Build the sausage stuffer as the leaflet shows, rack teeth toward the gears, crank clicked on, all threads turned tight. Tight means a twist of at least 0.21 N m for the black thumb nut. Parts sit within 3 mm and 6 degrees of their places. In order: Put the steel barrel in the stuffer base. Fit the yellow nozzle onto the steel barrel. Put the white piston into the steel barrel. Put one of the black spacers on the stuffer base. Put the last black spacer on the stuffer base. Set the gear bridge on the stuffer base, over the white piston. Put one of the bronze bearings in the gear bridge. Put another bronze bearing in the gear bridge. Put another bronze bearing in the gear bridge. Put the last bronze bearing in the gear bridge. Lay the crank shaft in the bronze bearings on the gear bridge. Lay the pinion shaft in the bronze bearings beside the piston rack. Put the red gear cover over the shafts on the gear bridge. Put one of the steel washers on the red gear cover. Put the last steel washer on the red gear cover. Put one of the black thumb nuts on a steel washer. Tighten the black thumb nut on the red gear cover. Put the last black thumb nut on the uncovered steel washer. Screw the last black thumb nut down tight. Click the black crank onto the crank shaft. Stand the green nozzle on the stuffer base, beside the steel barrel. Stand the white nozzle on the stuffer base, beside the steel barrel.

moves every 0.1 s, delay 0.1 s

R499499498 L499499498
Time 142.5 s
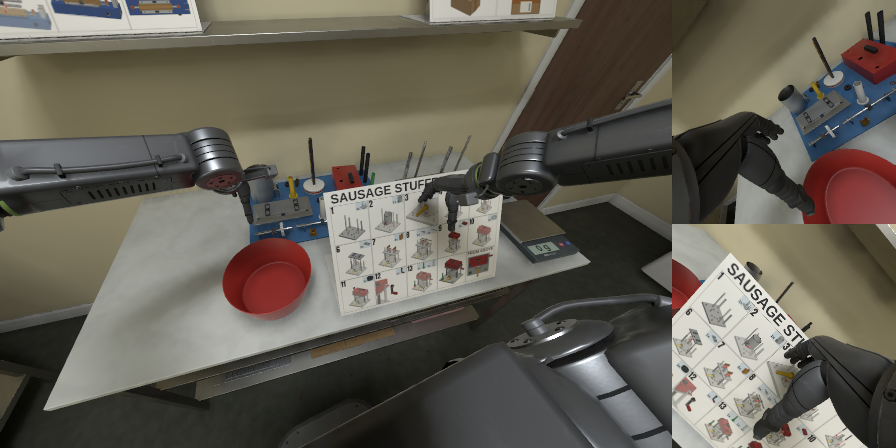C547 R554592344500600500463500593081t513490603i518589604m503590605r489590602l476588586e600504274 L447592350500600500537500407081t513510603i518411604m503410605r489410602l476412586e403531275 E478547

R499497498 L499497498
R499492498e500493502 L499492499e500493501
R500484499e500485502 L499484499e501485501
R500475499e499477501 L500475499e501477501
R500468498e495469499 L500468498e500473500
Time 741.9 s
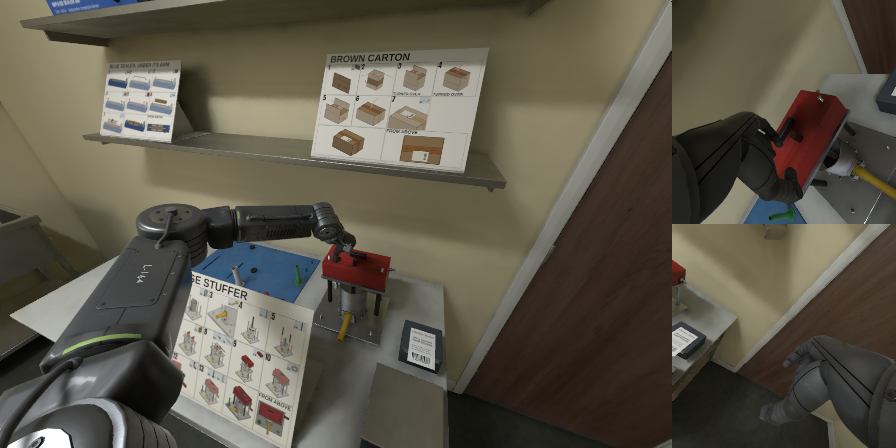C532 R612571291499600501550500587038t513505605i513574605m506536562r491534555l482533550e621548199 L503617389493600505435499424018t514483591i514441591m505463562r491467555l482467550e427558331 E530531

L491497487t500498500i500500501m499500500l501500500
Lt500497499i500503499m500500499
L499499497499501499500t500501500i500498500m500500501
hold
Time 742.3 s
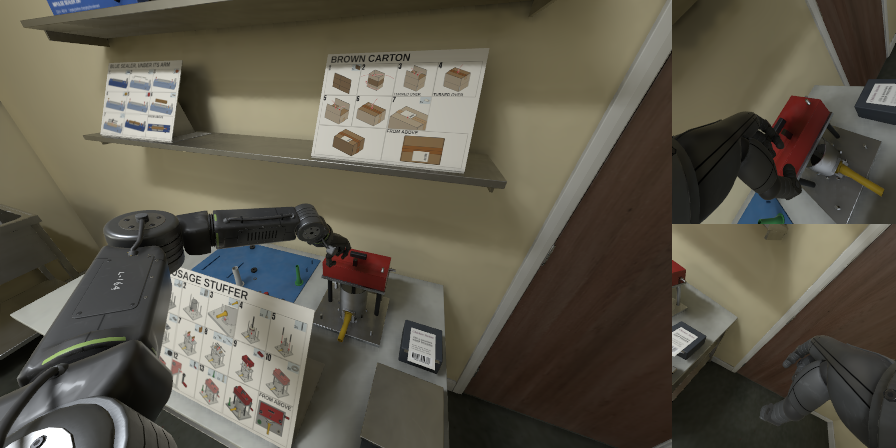C531 R612571291499600501550500587038t513505605i513574605m506536562r491534555l482533550e622548200 L500616384500600501430501429013t514479590i514443591m505463562r491467555l482467550e420559328 E530531

hold
hold
hold
L500500499e503496501
hold
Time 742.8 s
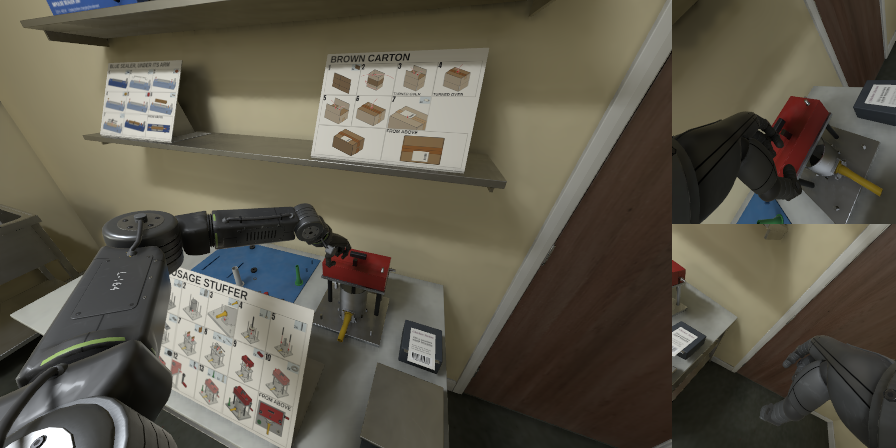C531 R612571291499600500550500587038t513505605i513574605m506536562r491534555l482533550e621548199 L500616384500600501429500429015t514480590i514441591m505463563r491466555l482467550e420559328 E530531

hold
hold
hold
hold
B499502499
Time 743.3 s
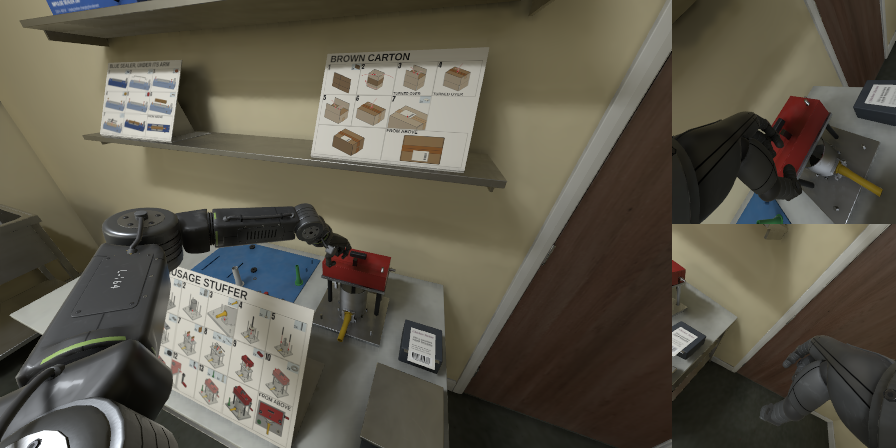C532 R612571291499600500550500587038t513505605i513574605m506536562r491534555l482533550e621548200 L500616384500600501429500429015t514480590i514441591m505463563r491466555l482467550e420557328 E530531

B498510496
B495521493
B492531489
B490541486
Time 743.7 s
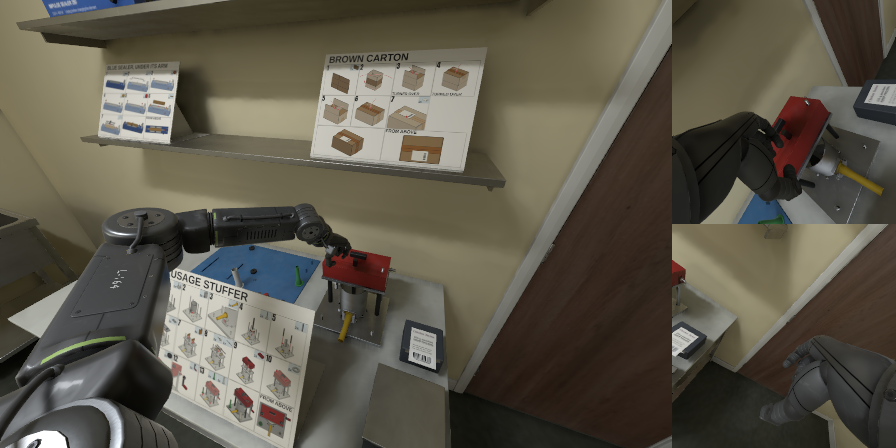C531 R611572291499600501550500587038t513505605i513574605m506536562r491534555l482533550e619548200 L499615384499600501429500429015t514480590i514441591m505463563r491466555l482467550e418557329 E530531

B489549482
B487556480
B486560479
B485562478
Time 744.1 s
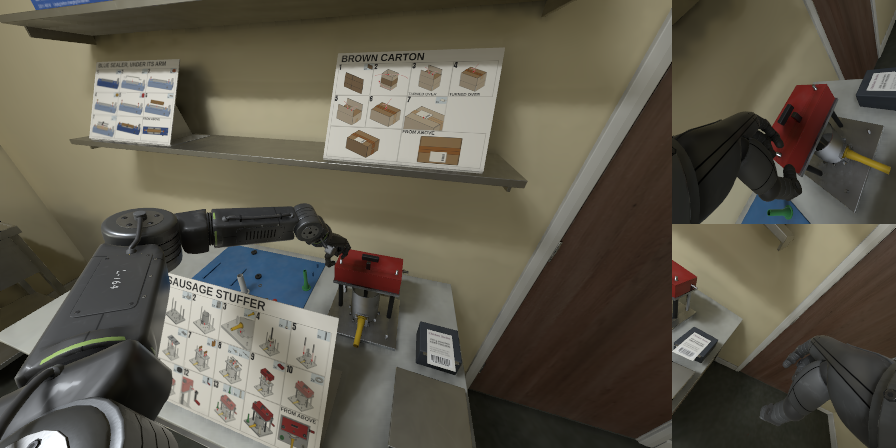C531 R611571291499600501550500587038t513505605i513574605m506536562r491534555l482533550e621548200 L500616384500600501429500429015t514480590i514441591m505463563r491466555l482467550e420557329 E530531

B485562477
B486561478
B487557480
B488551482
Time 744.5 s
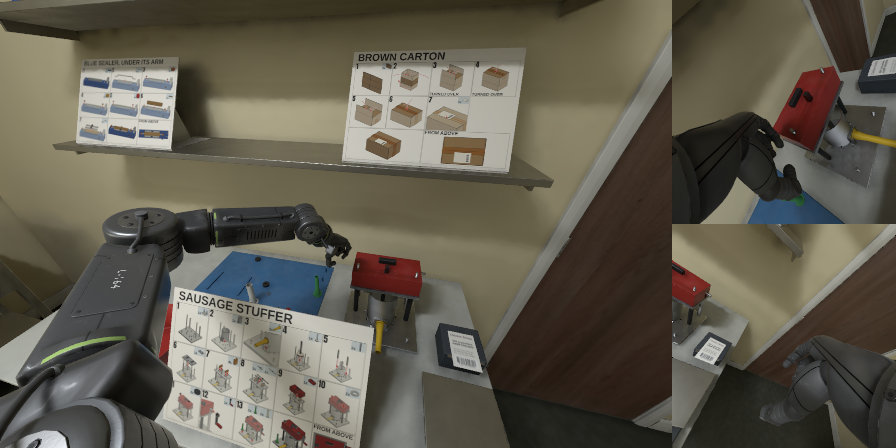C531 R612571291499600501550500587038t513505605i513574605m506536562r491534555l482533550e622548200 L500616384500600501429500429015t514480590i514441591m505463563r491466555l482467550e421557329 E530531

B490544484
L503499498500500500500 B492535487
B494525491
B496514495
